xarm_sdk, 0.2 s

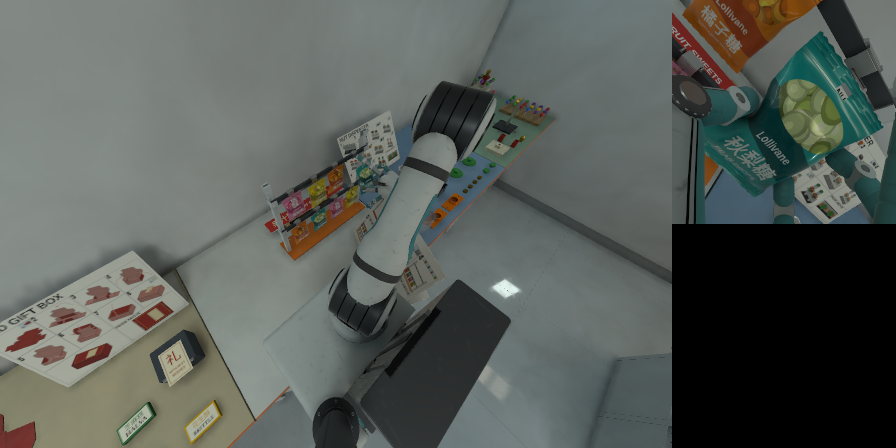R 398 -421 315, 94 -1 -35, -1 -100 0, 68, tips 0 -42 146, 110 -36 132, 25 34 146, -25 35 147, -111 -36 131. Base. Camera -7 135 959, 42 -39 -82, -68 -73 0
arm.set_servo_cartesian([398.1, -420.7, 315.2, -179.2, -69.7, -1.5])
arm.set_gripper_position(368)
arm.move_thumb(0.0, -41.9, 146.4)
arm.move_index(110.1, -36.3, 131.6)
arm.move_middle(24.7, 33.9, 146.3)
arm.move_ring(-25.2, 34.6, 146.7)
arm.move_little(-110.9, -36.4, 130.9)
base.move(0.0, 0.0, 0.0)

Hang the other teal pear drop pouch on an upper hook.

arm.set_servo_cartesian([403.3, -425.1, 320.0, -179.2, -69.7, -1.6])
arm.set_gripper_position(358)
arm.move_thumb(0.0, -41.0, 146.2)
arm.move_index(110.2, -36.3, 131.5)
arm.move_middle(23.8, 32.7, 146.2)
arm.move_ring(-24.8, 33.8, 146.6)
arm.move_little(-111.1, -36.5, 130.9)
base.move(0.1, -0.1, 0.0)
